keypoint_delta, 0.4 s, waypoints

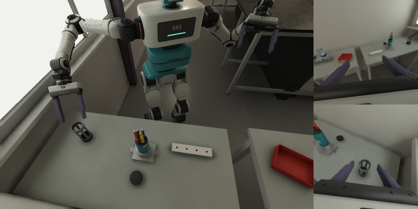R -430 562 380, 15 71 -69, -98 0 -22, 90. L 467 374 651, -35 42 -84, -93 -2 37, 128. Base. Camera 1487, -3 78 63, 100 4 0

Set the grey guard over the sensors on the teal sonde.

R503518491491501499509501503 B500500500
